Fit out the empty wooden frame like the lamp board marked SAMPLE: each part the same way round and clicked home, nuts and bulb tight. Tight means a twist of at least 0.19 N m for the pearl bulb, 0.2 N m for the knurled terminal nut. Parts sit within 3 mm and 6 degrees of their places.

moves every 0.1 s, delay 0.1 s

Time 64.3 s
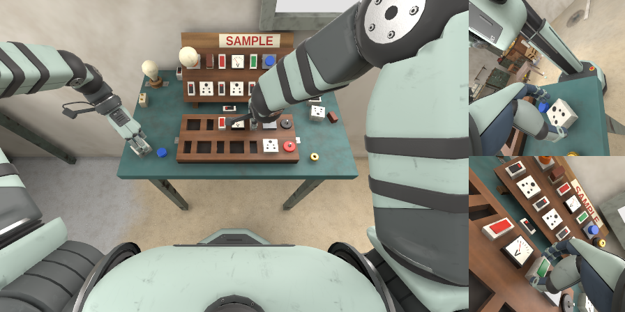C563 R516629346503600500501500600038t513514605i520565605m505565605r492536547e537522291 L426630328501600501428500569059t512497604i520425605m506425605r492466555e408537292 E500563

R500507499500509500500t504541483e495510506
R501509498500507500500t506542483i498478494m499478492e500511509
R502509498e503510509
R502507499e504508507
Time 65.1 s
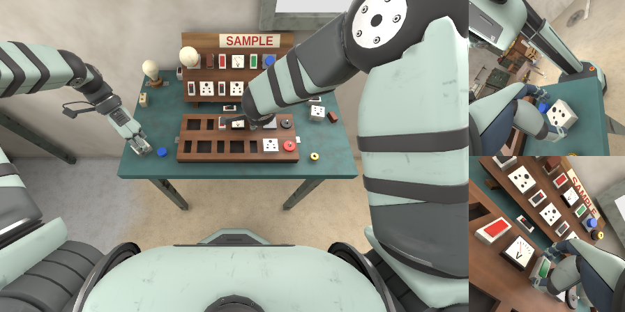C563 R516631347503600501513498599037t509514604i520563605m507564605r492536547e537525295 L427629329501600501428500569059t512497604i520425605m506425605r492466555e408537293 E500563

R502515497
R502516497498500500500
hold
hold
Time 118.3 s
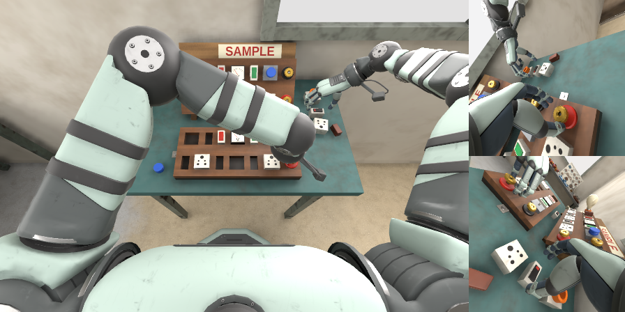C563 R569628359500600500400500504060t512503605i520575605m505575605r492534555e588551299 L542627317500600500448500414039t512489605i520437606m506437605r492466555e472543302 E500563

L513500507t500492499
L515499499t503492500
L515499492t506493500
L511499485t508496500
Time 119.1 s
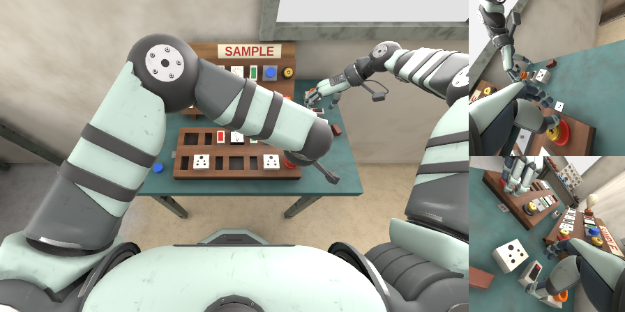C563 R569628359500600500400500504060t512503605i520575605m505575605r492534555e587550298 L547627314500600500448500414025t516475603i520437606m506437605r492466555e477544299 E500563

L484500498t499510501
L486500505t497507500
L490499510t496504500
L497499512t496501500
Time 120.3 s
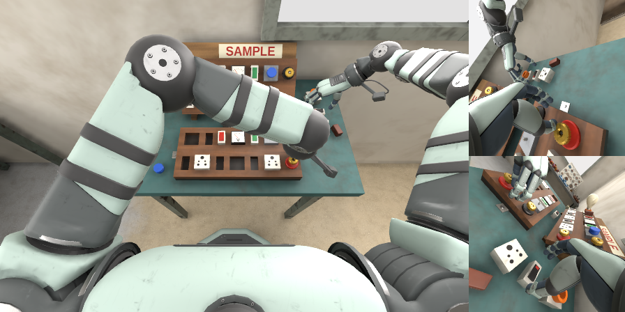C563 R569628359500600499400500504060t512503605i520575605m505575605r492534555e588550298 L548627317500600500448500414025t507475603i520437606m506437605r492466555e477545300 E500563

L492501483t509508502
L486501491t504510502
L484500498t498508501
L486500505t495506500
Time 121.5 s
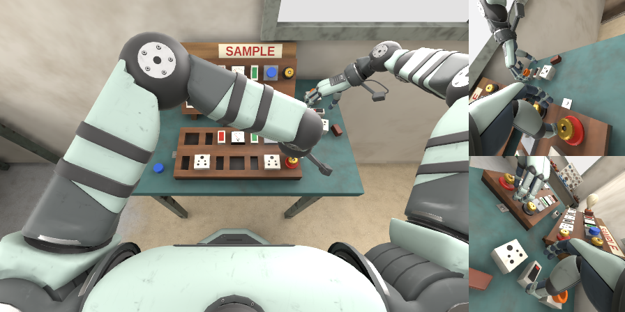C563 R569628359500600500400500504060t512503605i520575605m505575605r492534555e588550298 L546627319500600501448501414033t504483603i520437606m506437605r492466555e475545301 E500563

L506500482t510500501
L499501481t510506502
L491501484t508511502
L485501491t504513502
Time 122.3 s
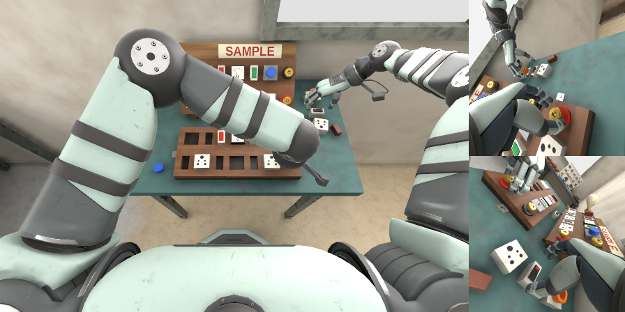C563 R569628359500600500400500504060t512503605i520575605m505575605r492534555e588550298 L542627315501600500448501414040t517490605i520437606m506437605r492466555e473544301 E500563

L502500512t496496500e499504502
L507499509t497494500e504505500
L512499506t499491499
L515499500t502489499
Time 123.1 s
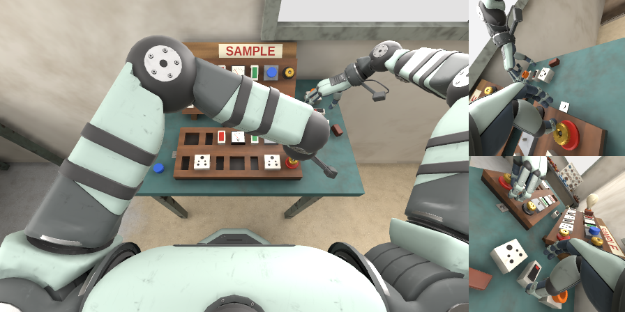C563 R569628359500600500400500504060t512503605i520575605m505575605r492534555e588550298 L548627316501600500448501414023t510473602i520437606m506437605r492466555e477545299 E500563

L491501484t509508502
L486501492t504509502
L485500498t497507501
L490500500t494505500
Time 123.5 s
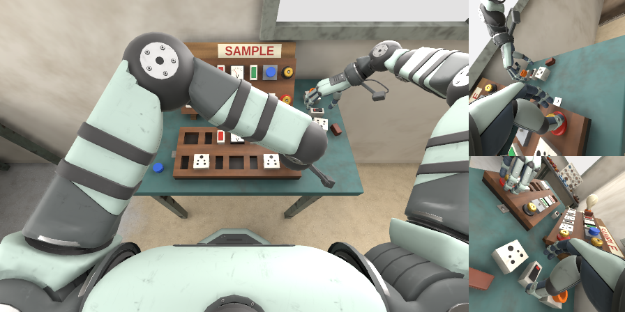C563 R569628359500600500400500504060t512503605i520575605m505575605r492534555e588550298 L545628313501600500448501414031t520481604i520437606m506437605r492466555e476544300 E500563

L496499500t492503500
Lt493501500
L499499499t494499500
L498499500
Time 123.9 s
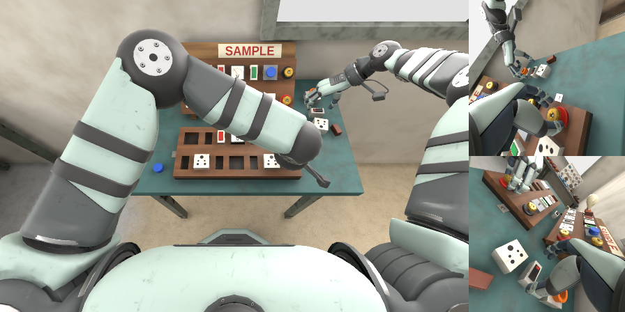C563 R569628359500600500400500504060t512503605i520575605m505575605r492534555e588550298 L543628313501600500448501414036t511486605i520437606m506437605r492466555e474544301 E500563

L496499504
L494500509t500498499
L496500512
L501499513t501496499
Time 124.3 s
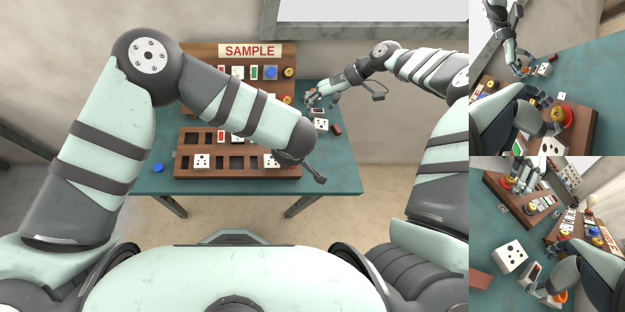C563 R569628359500600500400500504060t512503605i520575605m505575605r492534555e588550298 L542628317501600500448501414036t510486604i520437606m506437605r492466555e472544302 E500563

L507499509t502496500
L512499505t503495500
L514500498
L514499492t506496500
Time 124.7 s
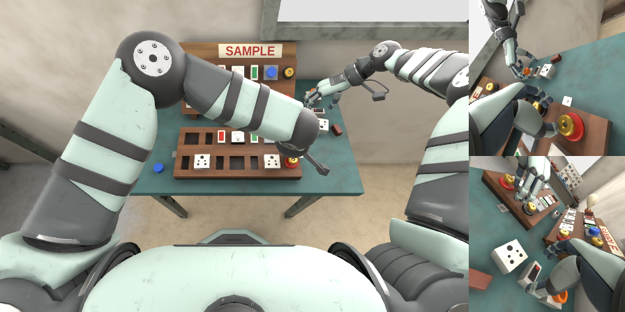C563 R569628359500600500400500504060t512503605i520575605m505575605r492534555e588550298 L546628320500600501448501414033t506483603i520437606m506437605r492466555e475545301 E500563

L511500485500500500500t509498501
L505500481t510503502
L497501481t508507502e502503500
L490501486t504510502
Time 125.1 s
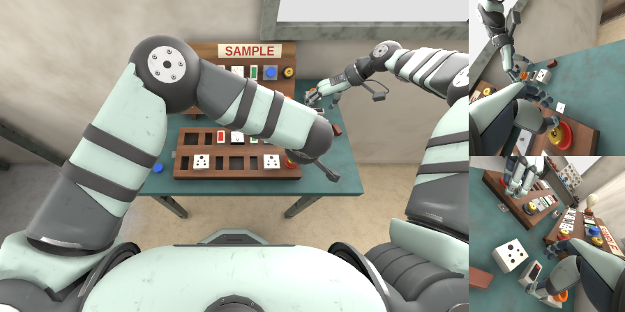C563 R569628359500600500400500504060t512503605i520575605m505575605r492534555e587550298 L548627315500600500448501414026t515476604i520437606m506437605r492466555e478545299 E500563

L486500493t500507501
L485499498t497503500
L490499499t495501499
Lt495500499
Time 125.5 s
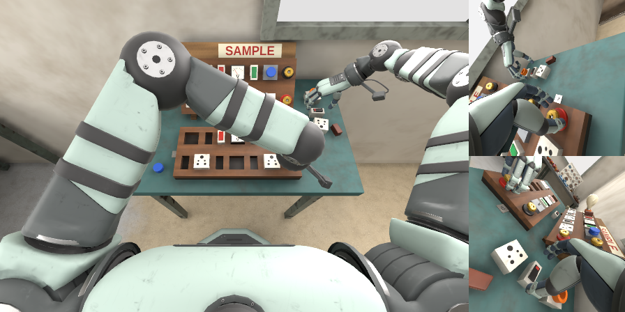C563 R569628359500600500400500504060t512503605i520575605m505575605r492534555e588550298 L543628313500600500448501414035t517485605i520437606m506437605r492466555e475544301 E500563

Lt496499499
Lt497499500
Lt498498500
hold
L498500497t500498500
L496500494
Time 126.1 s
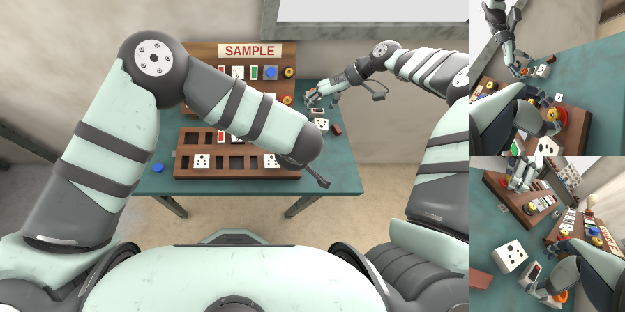C563 R569628359500600500400500504060t512503605i520575605m505575605r492534555e588550298 L543628313500600500448501414035t511485604i520437606m506437605r492466555e475544301 E500563

L496499493t501499500
hold
L498499498t501500500
hold
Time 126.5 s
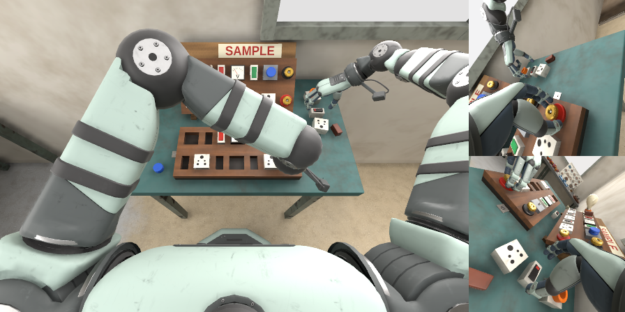C563 R569628359500600500400500504060t512503605i520575605m505575605r492534555e588550298 L542628311500600501448501414034t512484604i520437606m506437605r492466555e475544301 E500563

hold
Lt501497500i500505499m500503500
Lt501495500i500507499m500505500
hold
Lt500496500i500504500m500505500
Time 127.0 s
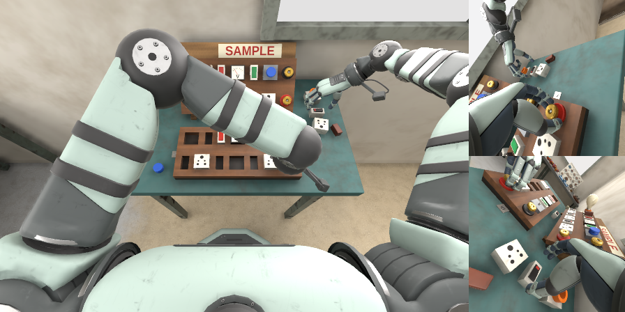C563 R569628359500600500400500504060t512503605i520575605m505575605r492534555e588550298 L542628311500600500448501414026t513481604i520443605m506441605r492466555e475544301 E500563

Lt500496500m500505500
L499499499500503500500t500496500i499499500m499500500
L498500499500518500500t500496500m500499500
L498500499500534500500t500496499i499503500m500504499
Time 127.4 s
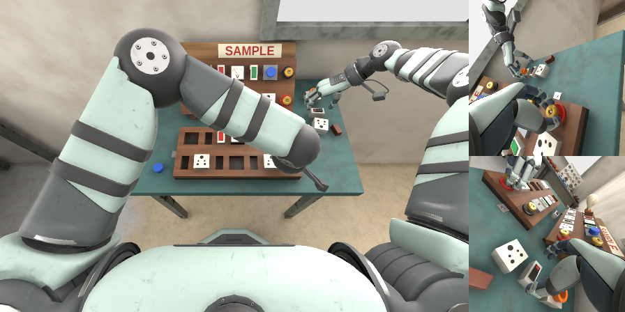C563 R569628359500600500400500504060t512503605i520575605m505575605r492534555e588550298 L542628311500600500444500417022t513477605i520443605m505442606r492466555e474544301 E500563

L498499500500542499500t501487496i499508498m500509497r500500498
L498499501500544499500t502479492i499513497m499513496
L499499500500545500500t501477491i499512496m499512495r500500497e471512510
L500499500500545500500t500477491i498513496m500512495
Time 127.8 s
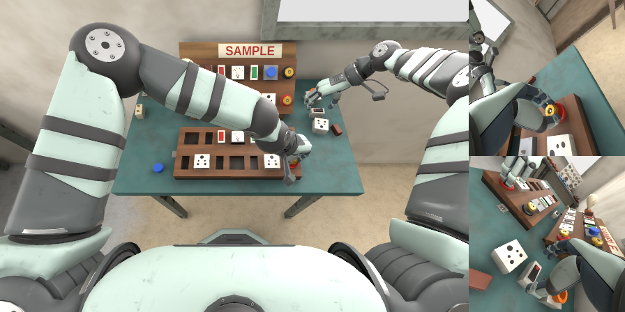C563 R569628359500600500400500504060t512503605i520575605m505575605r492534555e588550298 L542628311500600501404500471016t515474604i520446605m504445605r492466553e456546307 E500563

L500499500500545499500t499477491i498512496m500512495r500500498
L500498500500544499500r500500498
L500499500500544500500r500500498
L500499500500545500500
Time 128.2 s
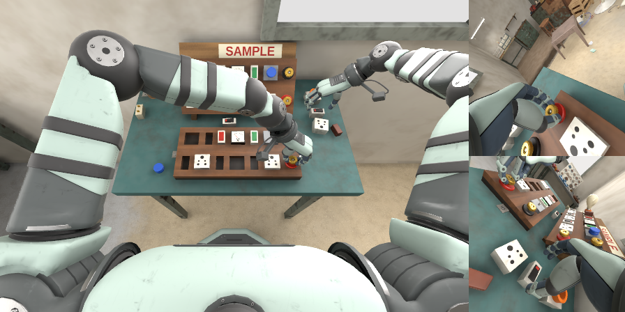C563 R569628359500600500400500504060t512503605i520575605m505575605r492534555e588550298 L542628312500600501407500536016t515475604i520446605m505446605r492466551e458548308 E500563

L500498500500544499500r500500498
L500498500500541499500
L500498500500526500500
L501498499500510500500t498477490r500499498
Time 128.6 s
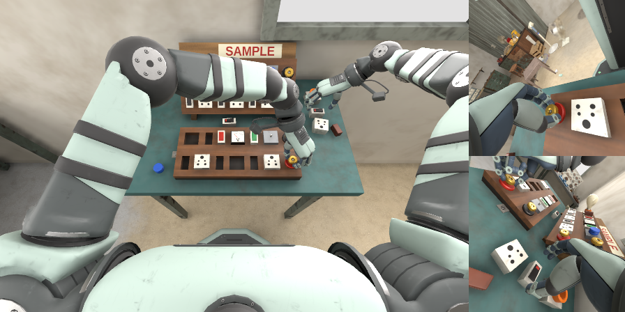C563 R569628359500600500400500504060t512503605i520575605m505575605r492534555e588550298 L542628312501600500439500579016t515475604i520446605m505446605r492466549e470549304 E500563

hold
hold
Lt498488496i499506498m500506498
L501497499501500500500t501500500i500501500m500501500r500501501
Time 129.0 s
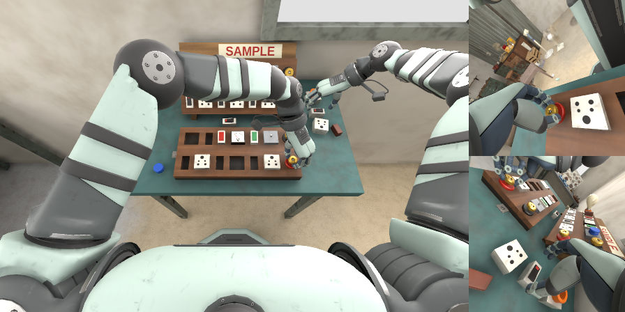C563 R569628359500600500400500504060t512503605i520575605m505575605r492534555e588550298 L542628311501600500440501580017t515475604i520446605m505445605r492465547e471549304 E500563

Lt500501500i500499500m500499500
L500496500
Lt499500500i500499500m500499500
L499497499i500499500m500499500
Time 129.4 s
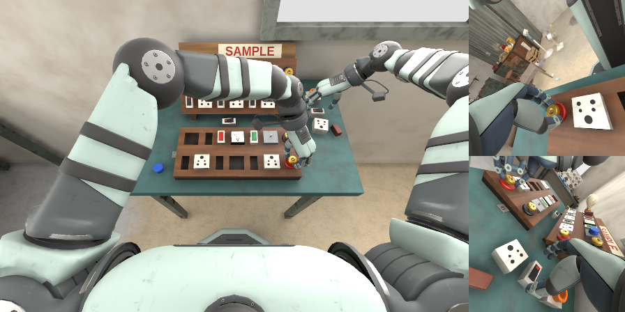C563 R569628359500600500400500504060t512503605i520575605m505575605r492534555e588550298 L542627312501600501440500580021t515478604i520444605m505444605r492466548e470548304 E500563

Lt499504500i500495500m500495500
Lt498507500i500492500m500493500r500500504
Li500494500m500495500r500501505
Lt498503500i500498500m501497500r500501505
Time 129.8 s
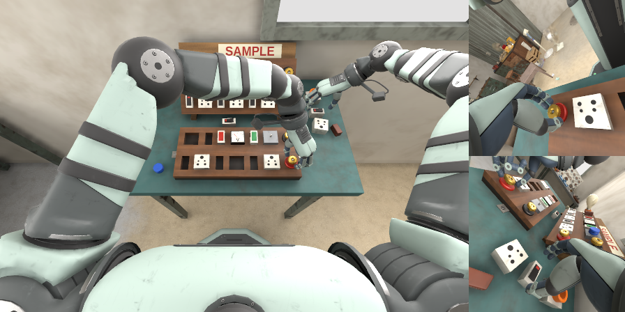C563 R569628359500600500400500504060t512503605i520575605m505575605r492534555e588550298 L542627312501600501440500580033t514483605i520437605m505438605r492466551e470548304 E500563

Lr500500504
hold
hold
L499500498
hold
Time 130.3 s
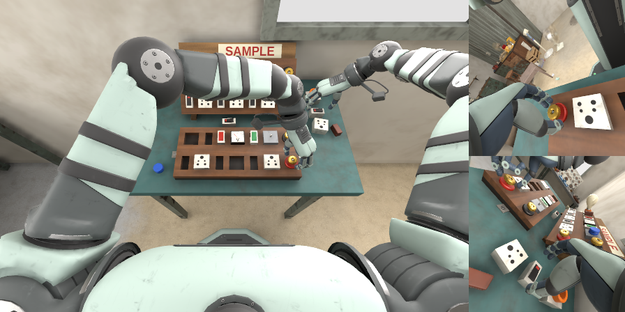C563 R569628359500600500400500504060t512503605i520575605m505575605r492534555e588550298 L542627312501600501440500580034t513484604i520438605m506437605r492466555e470548304 E500563

hold
hold
L499501499500478500500
L499502498500456500500e462503512
L497501498500448500500
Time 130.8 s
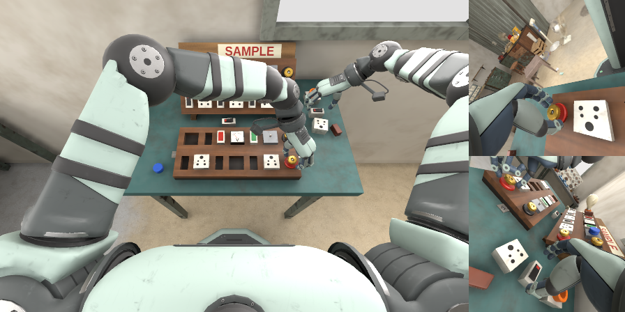C563 R569628359500600500400500504060t512503605i520575605m505575605r492534555e587550298 L542628312500600501424500565034t513484604i520438605m506437605r492466555e467548305 E500563

L498500499500448500500
L500499499500448500500e484499502
L501499499500447500500
L500499499501446500500e512496497
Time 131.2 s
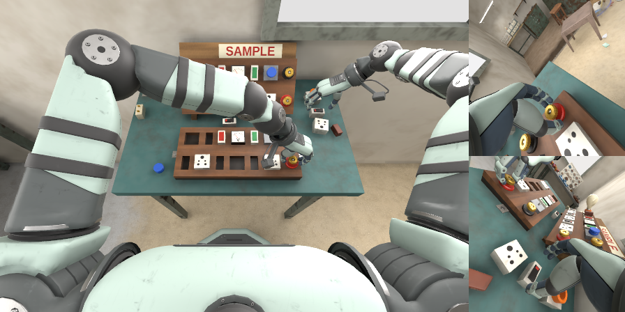C563 R569628359500600500400500504060t512503605i520575605m505575605r492534555e588550298 L542628311500600500400500494034t513484604i520438605m506437605r492466555e455548308 E500563

L500499499501447500500
L500499499501447499500
L500499499501450499500
L500498500501468500500
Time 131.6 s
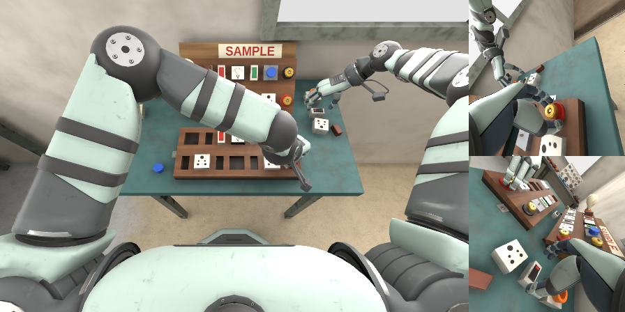C563 R569628359500600500400500504060t512503605i520575605m505575605r492534555e588550298 L542628311501600500433500425034t513484604i520438605m506437605r492466555e466545305 E500563

hold
L498500500500498500500
hold
Lt500498500i500502500m500502500
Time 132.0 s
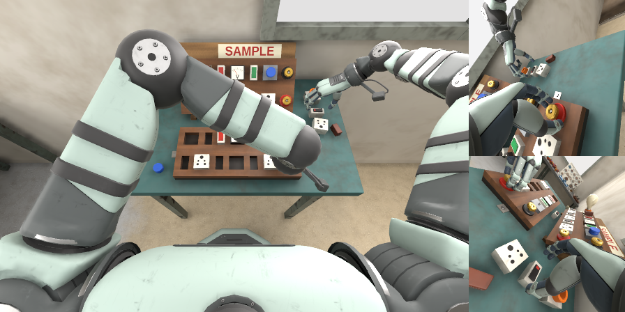C563 R569628359500600500400500504060t512503605i520575605m505575605r492534555e588550298 L542628311501600500449501414034t513484604i520438605m506437605r492466555e474544301 E500563

L500499499t500495500i500505500m500505500
Lt500495500i500505500m500505500
L499499500t500495500i500505500m500505500
Lt500496500i500505500m500505500
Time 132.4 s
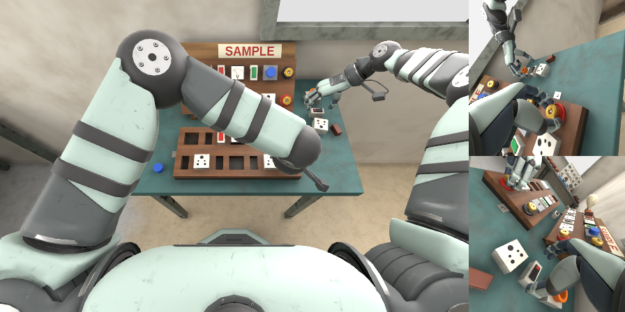C563 R569628359500600500400500504060t512503605i520575605m505575605r492534555e588550298 L542628311500600501449501414024t513479604i520443605m506442605r492466555e474544301 E500563

Lt500496500i500505500m500505500
L499500499500503500500t500498500i500501500m500501500
L498500499500519500500t500491498i499505499m500504498r500500499
L498500499500537500500t501482494i499509497m499508496r500500498
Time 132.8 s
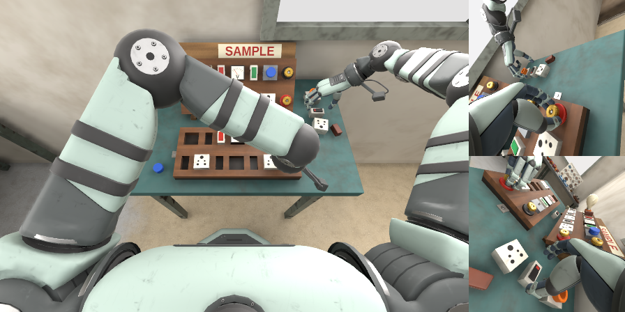C563 R569628359500600500400500504060t512503605i520575605m505575605r492534555e587550298 L542628312500600500439500421020t513477605i520445606m506444606r492466555e470544303 E500563

L498500499500546500500t502475490i498513495m499512494r500500497e454510517
L498499500500548500500t501477491
L499499500500547499500t501477491i498513496m500513495r500500498
L499499500500547499500t500478491r500500498
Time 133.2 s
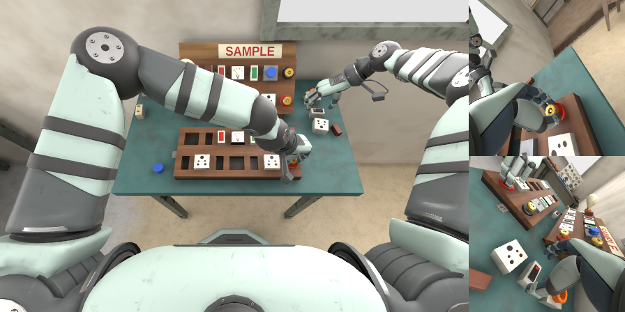C563 R569628359500600500400500504060t512503605i520575605m505575605r492534555e588550298 L542628312500600501405500468017t515475604i520446605m505445605r492466552e458547307 E500563

L499499500500548499500r500500498
L500499500500548500500
L500499499500548500500t498478491i498513495r500500498
L500499499500548500500
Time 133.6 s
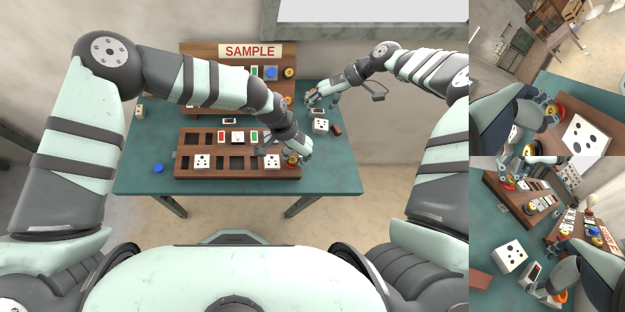C563 R569628359500600500400500504060t512503605i520575605m505575605r492534555e588550298 L542628312500600501407500537016t515475604i520446605m505445605r492466550e457548308 E500563

L500499499500547500500
L500499499500544500500t498479492i498511496m500511496r500499498
L499498499500528499500t498477491i498512496m500512495
L499498499500510500500
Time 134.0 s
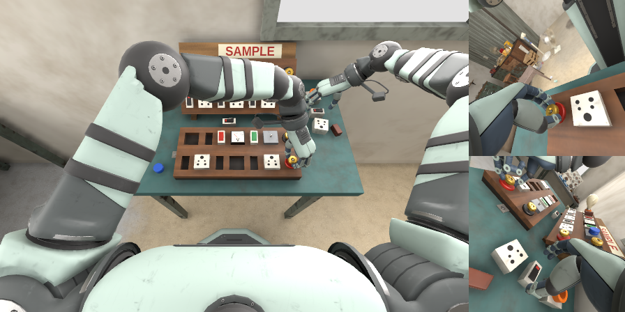C563 R569628359500600500400500504060t512503605i520575605m505575605r492534555e588550298 L542628312501600500448500586016t516475604i520447605m505446605r492466548e472549304 E500563

Lt497476491r500499499
hold
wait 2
Lt496477491r500499500
L500498499
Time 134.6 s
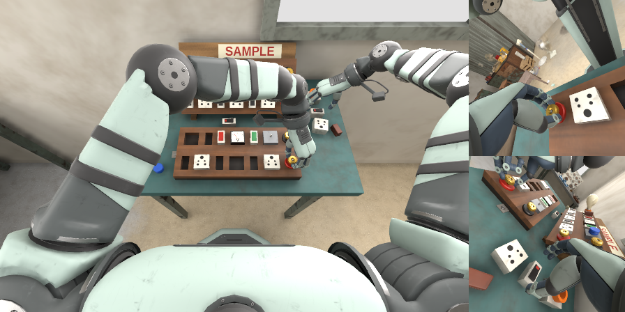C563 R569628359500600500400500504060t512503605i520575605m505575605r492534555e588550298 L542628312501600500451500587016t516475604i521447605m506446605r492464547e475549303 E500563

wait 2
Lt496482494i498509497m499508497
L499497499t498494498i499503499m500503499
Lt500501500i500499500m501500500
L499496499m501499500
L499496499i500499500
L499497499t499500500m500499500
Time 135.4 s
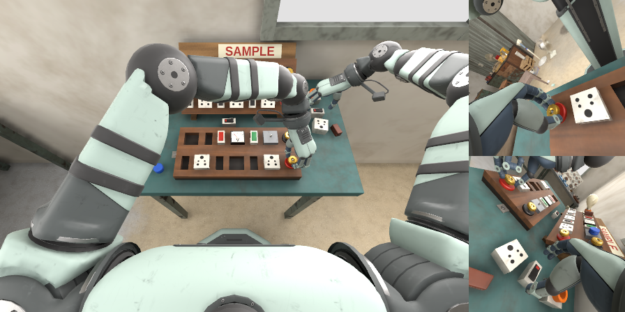C563 R569628359500600500400500504060t512503605i520575605m505575605r492534555e588550298 L542627312501600500451500587021t516478605i521445605m506444606r492464547e474549302 E500563

Lt500502500i500497500m499497500
Lt499507499i500493499m499493499r500501502
Lt497508500i500493500r500502505
Lt497505500i499496500m500496500r500502505
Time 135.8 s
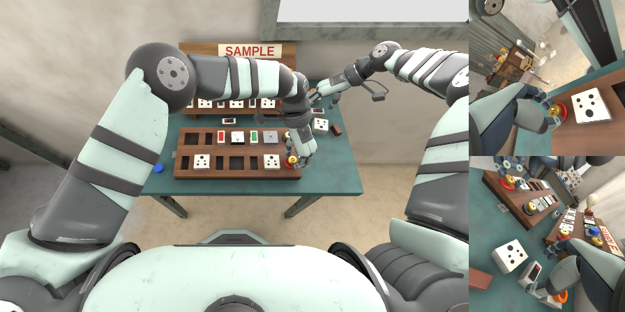C563 R569628359500600500400500504060t512503605i520575605m505575605r492534555e588550298 L542627312501600500451500587026t516480604i521442605m506441605r492464547e475549302 E500563

Lt498501500r500502505
Lr500501504
hold
L498500499
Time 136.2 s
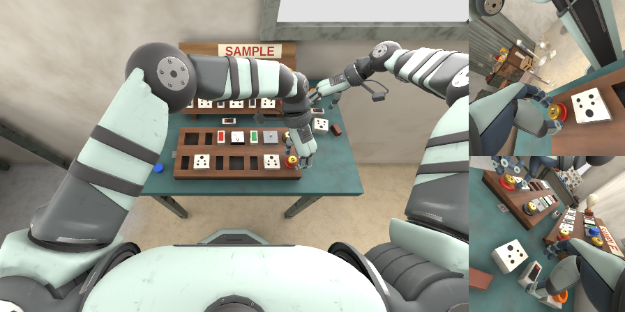C563 R569628359500600500400500504060t512503605i520575605m505575605r492534555e588550298 L542627312501600500451500587034t513484604i520438605m506437605r492467554e475549302 E500563

hold
Lr500500501
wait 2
L499501498500477499500
L499503498501454500500e455503516
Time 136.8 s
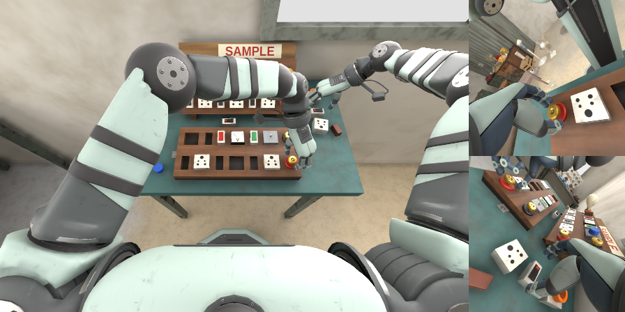C563 R569628359500600500400500504060t512503605i520575605m505575605r492534555e588550298 L542627312501600500448500586034t513484604i520438605m506437605r492467556e471548304 E500563

L497501499500444500500
L497500499500444500500
L500499498501443499500
L501499498501443500500
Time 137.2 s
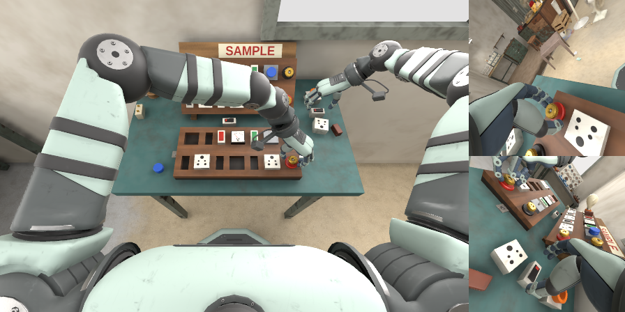C563 R569628359500600500400500504060t512503605i520575605m505575605r492534555e588550298 L542628312500600500405500531034t513484604i520438605m506437605r492467556e457549308 E500563

L501499499500444500500e508496498
L500499500500446499500
L500499500501447499500
L500498500501448500500
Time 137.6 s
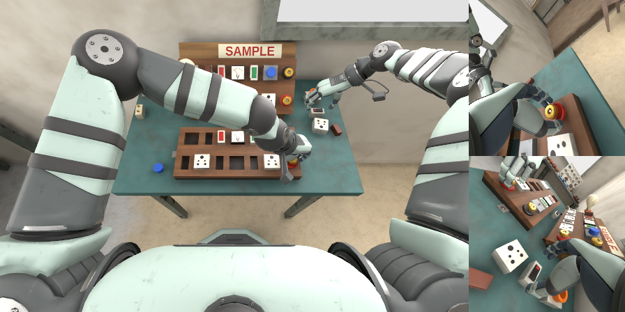C563 R569628359500600500400500504060t512503605i520575605m505575605r492534555e588550298 L542628311500600500412500452034t513484604i520438605m506437605r492467556e459547307 E500563

L500498499501463500500
L500499499501484499500
L499500500500496500500
hold
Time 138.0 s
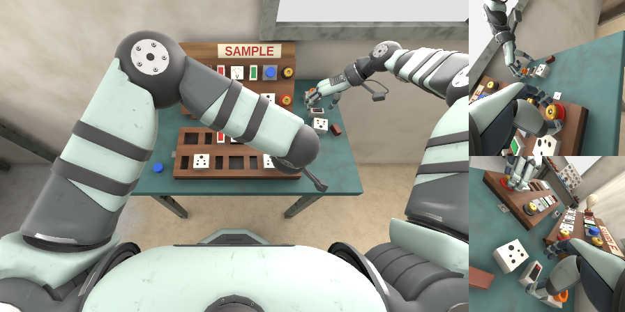C563 R569628359500600500400500504060t512503605i520575605m505575605r492534555e587550299 L541628311501600501448501414034t513484604i520438605m506437605r492467556e473545302 E500563

L499499499500500500500
hold
Lm500501500
Lt499497500i500504500m500504500
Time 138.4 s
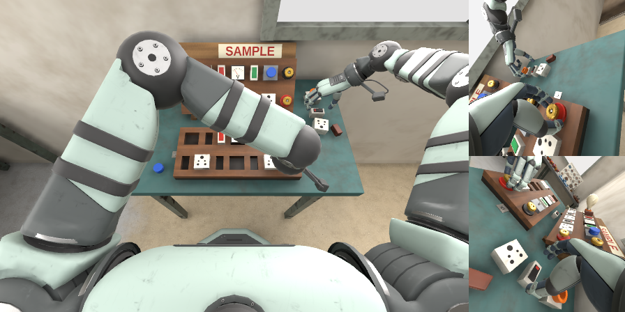C563 R569628359500600500400500504060t512503605i520575605m505575605r492534555e588550298 L542628311501600501449501414034t513484604i520438605m506437605r492467556e474545301 E500563

Lt499496500m500505500
Lt500496500i500505500m500505500
Lt500496500i500505500m500505500
Lt500497500i500505500m500505500
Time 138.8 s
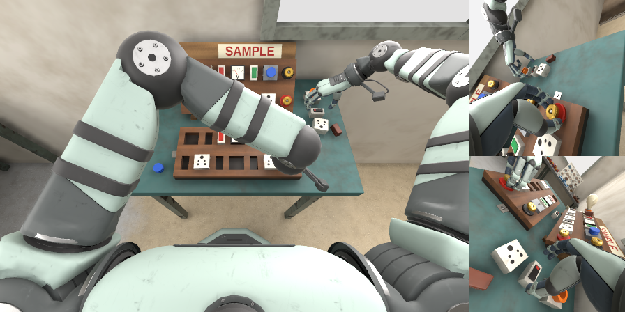C563 R569628359500600500400500504060t512503605i520575605m505575605r492534555e588550298 L542628311501600501449501414026t513481604i520441605m506442605r492467556e474545301 E500563

L499500499500501500500t500497500i500505500m500505500
L499500499500514500500t500497500i500499500m500500499
L498500499499532500500t500498500i500501500m500502499e462507516
L498500499499544500500t501489497i499506498m499506497r500499498
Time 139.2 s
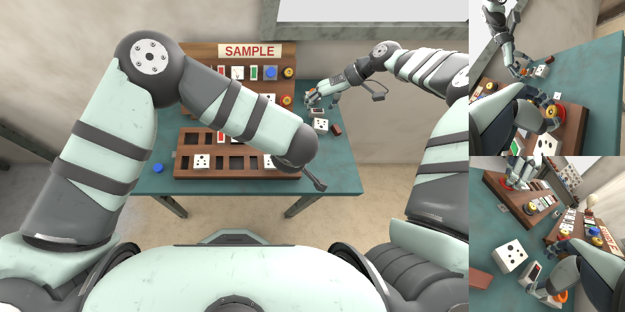C563 R569628359500600500400500504060t512503605i520575605m505575605r492534555e587550298 L542628312500600501437501422021t513478604i520444606m506444605r492467556e466545304 E500563

L498499499500548499500t502481494i498512496m499511496r500500497
L499499498501548499500t501479492i498514495m499512495
L500499498501547500500t499479492m500512495r500500498
L500498498500539500500t497479492r500500498e494508503
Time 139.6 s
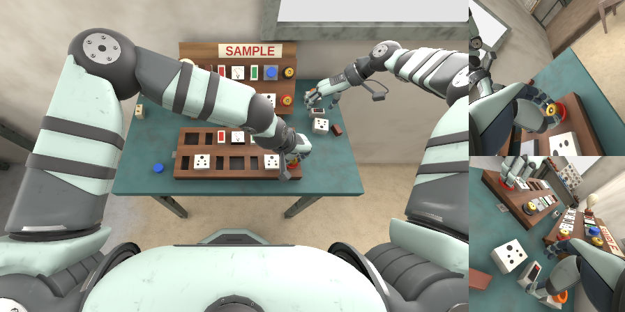C563 R569628359500600500400500504060t512503605i520575605m505575605r492534555e588550298 L542628312501600501402501480016t517475604i519445605m504447604r492466553e454548308 E500563

L499498498500527499500t495479492m501510496r500500498
L499498498500519499500r500500498
L499499498500516500500t492479492m500509497r500500498
L499499498500516500500
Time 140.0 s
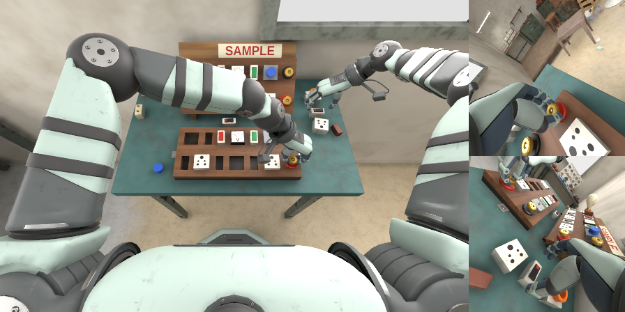C563 R569628359500600500400500504060t512503605i520575605m505575605r492534555e588550298 L542628312501600501402501518016t519475604i519445605m505448605r492466551e454549308 E500563

L499499498500516500500t491479492r500500498
L499499498500525500500
L499499499501538500500t490479492m501508496r500499498
L499499499501536500500
